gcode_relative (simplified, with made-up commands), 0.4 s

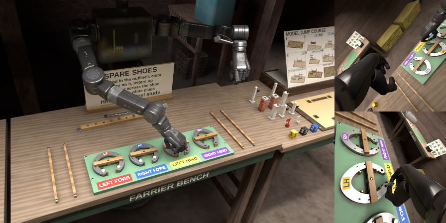R 615 53 51, 0 0 -100, 64 77 0, 2, tips 18 34 106, 18 58 108, 6 45 63, -10 42 56, -22 42 51. L 523 364 301, 1 -1 -100, -94 34 -1, 14, tips 18 -26 106, 17 -68 108, 6 -43 74, -10 -40 66, -21 -39 60. Base. Camera 1396 -405 920, -72 37 -59, 40 91 7

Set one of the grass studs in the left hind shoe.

T1 G91 G1 X0.3 Y0.0 Z-12.5 A0.0 B0.0 C0.0 S0.4
T2 G91 G1 X0.0 Y0.0 Z0.0 A0.0 B0.0 C0.0 S14.5
